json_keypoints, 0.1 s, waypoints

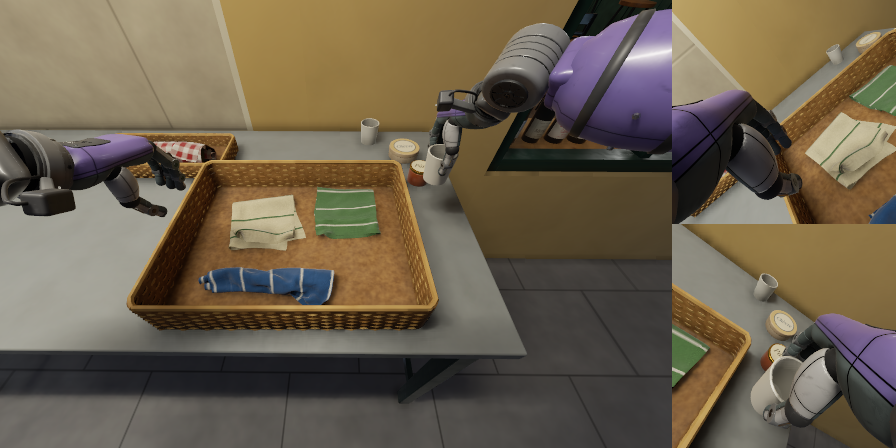R 621 -208 158, 0 0 -100, 100 -1 0, 48, tips 15 15 124, 21 77 126, 3 79 125, -13 72 121. L 473 261 193, 24 -5 -97, -95 20 -24, 34, tips 15 -23 124, 21 -71 126, 4 -71 126, -12 -72 122. Base. Head 0 49. Camera 178 0 463, 66 0 -75, 0 -100 0
{"right": {"points": [620.9, -207.9, 278.2, 586.8, -207.4, 158.3, 654.7, -208.1, 158.1], "thumb": [14.9, 15.2, 124.5], "index": [21.2, 77.3, 125.7], "middle": [3.4, 78.9, 125.3], "ring": [-12.5, 72.5, 121.4]}, "left": {"points": [444.7, 266.9, 309.7, 447.8, 266.4, 186.7, 498.7, 255.4, 199.8], "thumb": [15.1, -22.5, 124.4], "index": [21.0, -71.0, 125.7], "middle": [3.9, -71.4, 125.7], "ring": [-12.3, -71.9, 121.7]}, "base": [0.0, 0.0, 0.000], "head": [0.001, 0.850]}

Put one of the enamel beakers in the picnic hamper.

{"right": {"points": [595.8, -155.9, 283.6, 568.7, -155.5, 163.7, 621.9, -156.0, 163.5], "thumb": [15.9, 25.8, 122.6], "index": [21.0, 70.9, 125.1], "middle": [3.7, 74.2, 124.7], "ring": [-12.6, 72.4, 121.4]}, "left": {"points": [444.6, 267.0, 309.7, 447.7, 266.5, 186.8, 498.6, 255.5, 199.8], "thumb": [15.3, -23.2, 125.1], "index": [21.0, -70.1, 125.6], "middle": [4.0, -71.5, 125.7]}, "base": [0.0, -0.1, 0.000], "head": [0.013, 0.844]}
